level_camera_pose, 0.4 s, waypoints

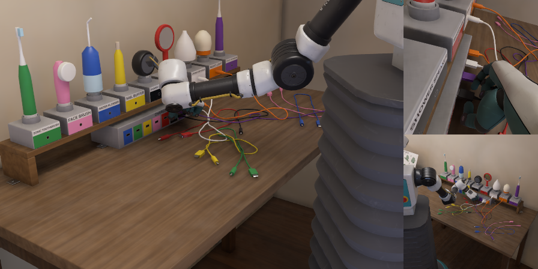R -72 506 1389, -28 91 31, 69 -3 72, 13, tips 16 27 107, 17 66 108, 7 44 66, -10 42 58, -22 41 53. Base. Camera 533, 0 38 93, 100 1 0
R482627597472591531569497572013t500500500i500500500m500500500r500500500l500500500 B500500500

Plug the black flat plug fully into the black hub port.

R486627595466591524558500582011t501501499i500499499m500499507r500499505l501498505
